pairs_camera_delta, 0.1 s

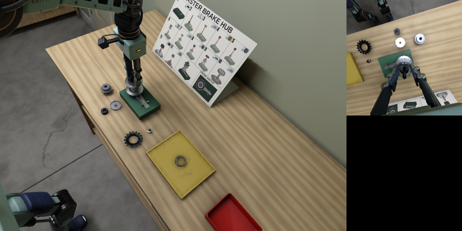R -148 -148 785, -9 53 84, -62 -69 37, 40. Base. Camera 1573, 8 -54 -84

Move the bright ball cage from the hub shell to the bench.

position x=+0 y=+0 z=+0 grip=-10
